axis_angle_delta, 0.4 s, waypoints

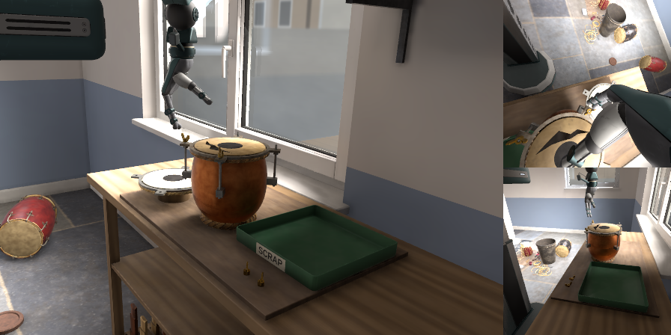R 449 286 1083, 33 -50 -80, -43 67 -60, 96, tips 15 -12 123, 21 105 125, 4 106 125. Camera -34 -671 1274, 55 78 -30, 82 -57 4

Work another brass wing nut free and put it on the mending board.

position: -0.2 -0.1 -2.4; rotation: -0.03 0.03 -1.00 1.5; thumb: 0.0 0.0 0.0; index: 0.0 0.1 0.0; middle: 0.0 -0.1 0.0
